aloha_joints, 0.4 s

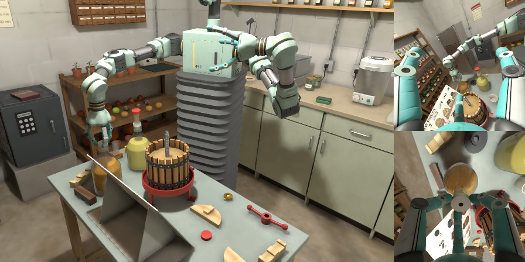R joints 83 24 -92 54 -122 98 56, 646 -229 241, 1 1 -100, -55 83 0, 35, tips 0 -25 146, 23 17 146, -23 9 145. L joints 54 37 0 104 -90 102 -139, 446 178 637, 4 -100 -7, -99 -5 10, 142, tips 0 82 147, 71 -41 147, -71 -41 147. Torso joints 493. Base. Camera 1430 562 806, -82 -37 -43, -42 91 2
[0.950, 0.641, 0.007, 1.823, -1.564, 1.776, -2.433, 1.00, 0.000, 0.082, 0.147, 0.071, -0.041, 0.147, -0.071, -0.041, 0.147, 1.457, 0.425, -1.607, 0.934, -2.131, 1.713, 0.977, 0.25, 0.000, -0.025, 0.146, 0.023, 0.017, 0.146, -0.023, 0.009, 0.145, 0.493, 0.000, 0.000, 0.000]

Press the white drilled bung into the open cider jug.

[0.950, 0.641, 0.009, 1.826, -1.563, 1.775, -2.431, 1.00, 0.000, 0.082, 0.147, 0.071, -0.041, 0.147, -0.071, -0.041, 0.147, 1.520, 0.482, -1.609, 1.056, -2.141, 1.753, 1.023, 0.37, 0.000, -0.034, 0.146, 0.029, 0.018, 0.147, -0.030, 0.017, 0.146, 0.493, 0.000, 0.000, 0.000]
